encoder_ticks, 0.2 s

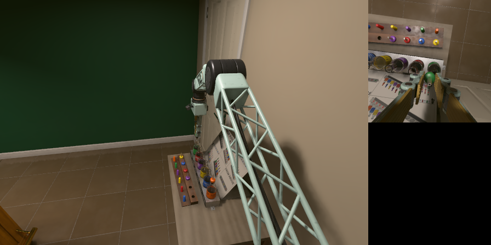R joints 4 64 54 0 63 87, 1060 -66 261, -2 0 -100, 100 0 -2, 27. Torso joints 314. Base. Camera 69 195 967, 84 -14 -52, -16 -99 0
2089,2780,2665,2047,2762,3033,27,314,0,0,2048

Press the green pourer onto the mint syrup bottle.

2092,2798,2638,2046,2758,3031,0,314,0,0,2048
